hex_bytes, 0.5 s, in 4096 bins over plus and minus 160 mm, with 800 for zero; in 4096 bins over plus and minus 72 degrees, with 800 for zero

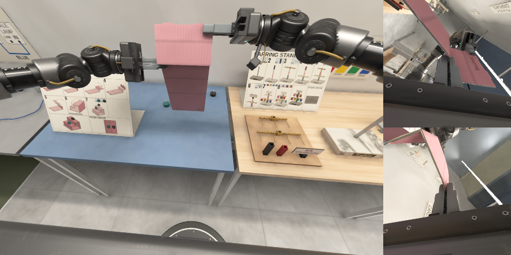R 42 126 453, -100 0 7, -6 -48 -88, 2. L -89 217 445, 100 0 -7, 3 -91 42, 2. Base. Camera 1400, 0 76 65, 100 0 0

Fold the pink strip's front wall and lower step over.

86A65F7F880D801A50FF38017FF7FD8027F79C3FFF800800800
